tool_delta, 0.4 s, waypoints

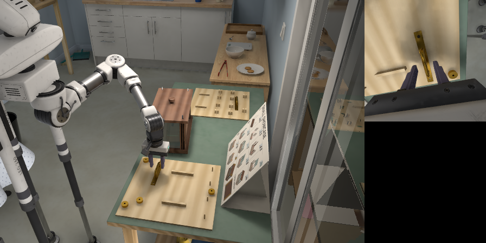R -124 911 1044, 0 100 0, -98 0 20, 40. Base. Camera 965, -1 55 84, 100 1 0

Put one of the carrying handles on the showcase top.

R500500514500500499500 B500500500
